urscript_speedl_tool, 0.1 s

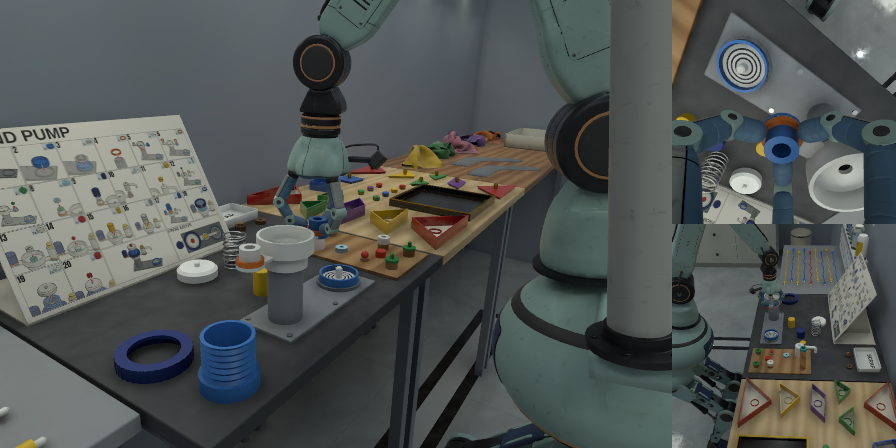R -22 248 721, -1 100 1, -47 0 -88, 30, tips 0 -25 133, 20 10 133, -20 10 133. Base. Camera 376, 1 31 95, 100 -4 0

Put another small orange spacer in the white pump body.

speedl(in_tool([0.000, 0.000, 0.000, 0.00, 0.00, 0.00]), a=5)
rq_move(227)
set_thumb([0.000, 0.000, 0.000])
set_index([0.011, 0.008, 0.000])
set_middle([-0.008, 0.010, -0.001])
set_base([0.000, 0.000, 0.00])
